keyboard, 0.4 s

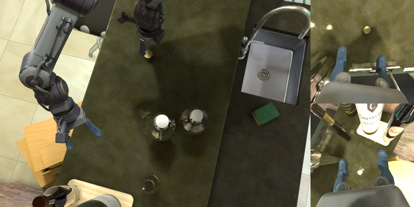R -211 812 88, 27 77 -57, -91 0 -42, 72. L -27 855 405, 0 100 1, 58 -1 81, 72. Base. Camera 1053, -1 97 23, 100 1 0

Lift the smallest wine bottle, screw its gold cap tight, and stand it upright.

R> d63 f54 s34 k12 q3 l6 L> a5 f65 w12 q14
